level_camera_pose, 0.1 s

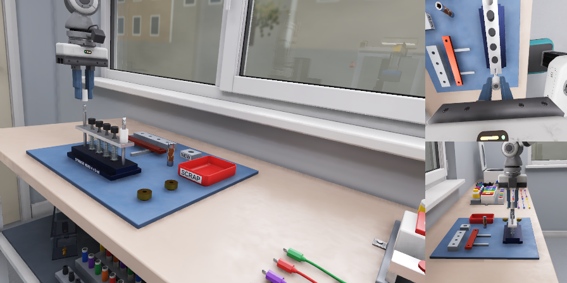R -327 102 733, 0 100 0, -62 1 -78, 17. Base. Camera 284, 3 26 97, 99 -10 0
R418526433500600500438501422017 B500500500

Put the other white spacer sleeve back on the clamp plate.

R419526433501600501438501422011
